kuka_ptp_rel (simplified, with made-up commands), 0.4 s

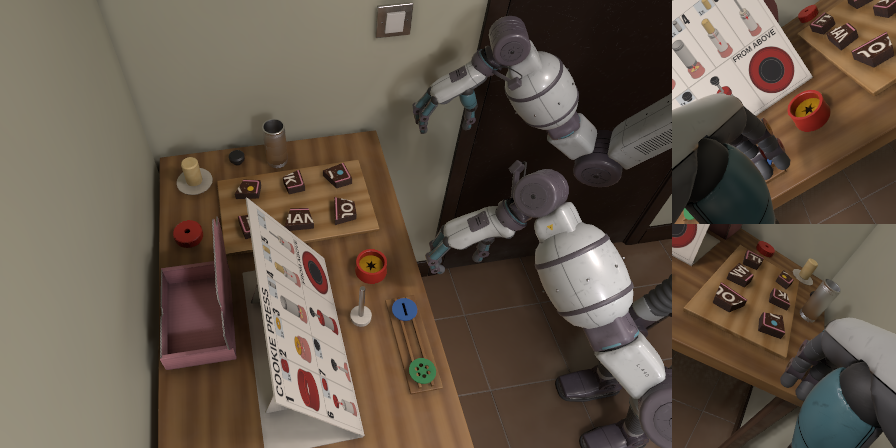R joints 28 19 28 123 23 -105 -6, 561 -479 1005, -1 0 -100, 99 -14 -1, 85, tips 22 3 154, 30 110 155, 6 106 154. L joints 58 12 -57 110 12 -102 59, 633 -118 961, -1 -1 -100, -100 1 1, 66, tips 21 -15 153, 30 -101 155, 6 -101 154. Torso joints 525. Base. Camera 1018 531 2022, -11 -59 -80, -98 18 0

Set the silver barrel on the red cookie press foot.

R: PTP_REL {A1 9.85, A2 1.88, A3 -6.21, A4 -12.33, A5 -5.85, A6 3.66, A7 3.92}
R: GRIP(72.0)
R: SET_thumb({thumb_x 0.0, thumb_y 5.9, thumb_z 0.2})
R: SET_index({index_x -0.1, index_y -3.6, index_z 0.1})
R: SET_middle({middle_x 0.0, middle_y -2.3, middle_z 0.0})
L: PTP_REL {A1 -0.03, A2 0.05, A3 0.03, A4 0.01, A5 0.03, A6 0.04, A7 -0.01}
L: GRIP(66.3)
